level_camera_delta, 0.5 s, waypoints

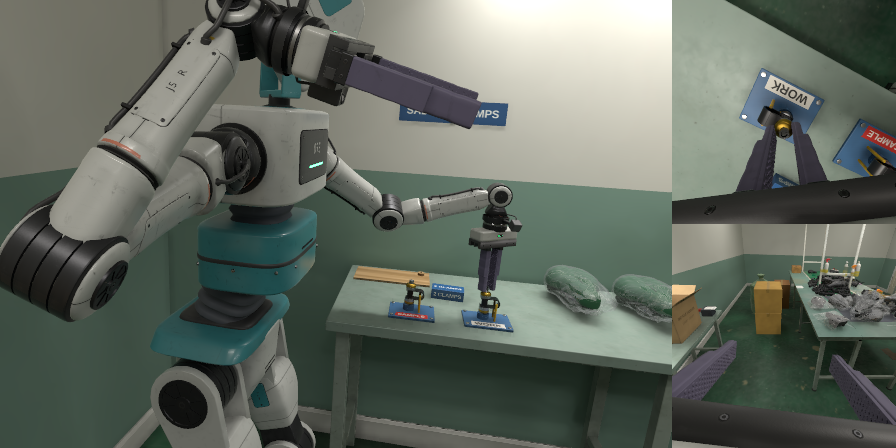R 130 -18 492, 93 29 -21, -25 11 -96, 128. L 447 440 1244, 0 100 0, -91 0 -42, 22. Base. Camera 1285, 1 22 97, 100 -5 0

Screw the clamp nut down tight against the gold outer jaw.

R500500500 L500500500500502500478 B500500500
